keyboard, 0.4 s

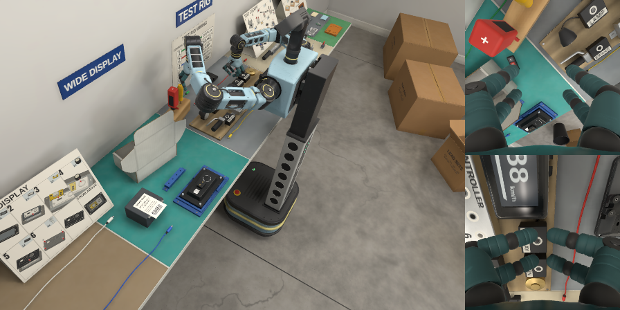R 135 1197 1717, 0 100 0, -87 -1 50, 9, tips 19 -13 109, 19 12 109, -19 13 109, -19 -12 109. L -84 1023 1361, 1 100 0, 95 -1 30, 57, tips 19 37 131, 19 -37 131, -19 -37 131, -19 37 131. Base. Camera 1299, 8 74 67, 99 -11 0

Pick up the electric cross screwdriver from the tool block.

R> x1 L> a64 f9 w17 q32 x1
